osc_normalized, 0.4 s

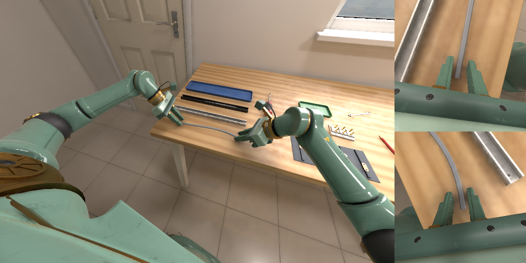R 566 47 816, 10 62 -78, 99 -16 0, 24. L 524 304 817, 18 -56 -81, -96 -29 -2, 24. Camera 199 38 1226, 57 31 -76, 48 -88 0

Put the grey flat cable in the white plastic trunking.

[-0.001, 0.000, -0.006, 0.000, 0.000, 0.000, 0.56, -0.001, -0.001, -0.010, 0.000, 0.000, 0.000, 0.56]
